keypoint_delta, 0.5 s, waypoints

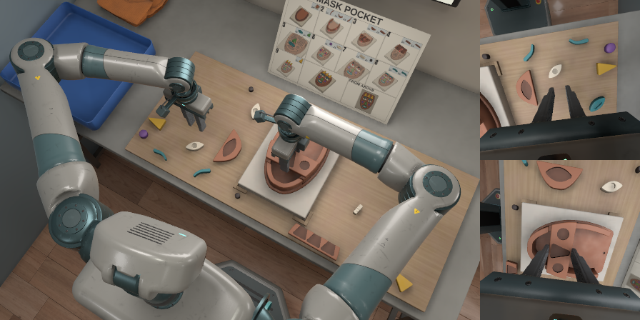R 52 1169 503, 0 100 0, 51 0 86, 56. L -221 1178 628, 0 100 0, -86 0 51, 28. Base. Camera 1264, -7 92 39, 100 8 0

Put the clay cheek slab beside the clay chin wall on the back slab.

R501478499503500509493500492 L500499500 B500500500
